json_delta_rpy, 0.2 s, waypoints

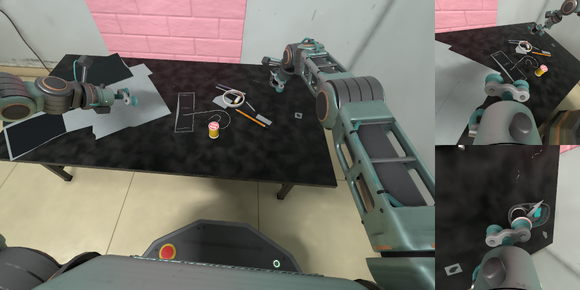R 818 -188 45, 39 4 -92, 92 7 39, 40. L 561 311 170, 61 -56 -56, -67 -74 2, 40. Camera 120 6 612, 55 5 -84, 9 -100 0

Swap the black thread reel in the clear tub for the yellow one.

{"right": {"position": {"x": -0.5, "y": 0.2, "z": 0.0}}, "left": {"position": {"x": 0.0, "y": 0.0, "z": -0.1}}}
